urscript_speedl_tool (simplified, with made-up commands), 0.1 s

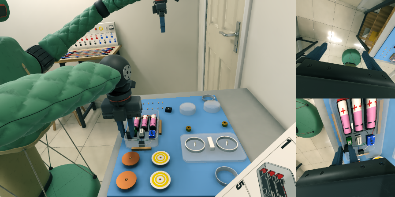R -107 364 453, 0 100 0, 100 0 -7, 19. L 62 143 1030, 0 100 0, -4 0 -100, 110. Base. Camera 402, -5 48 88, 99 11 0

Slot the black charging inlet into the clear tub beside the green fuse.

right: speedl(in_tool([-0.002, 0.007, 0.008, 0.00, 0.00, 0.00]), a=5)
right: rq_move(255)
left: speedl(in_tool([0.000, 0.000, 0.000, 0.00, 0.00, 0.00]), a=5)
left: rq_move(0)
set_base([0.000, 0.000, 0.00])
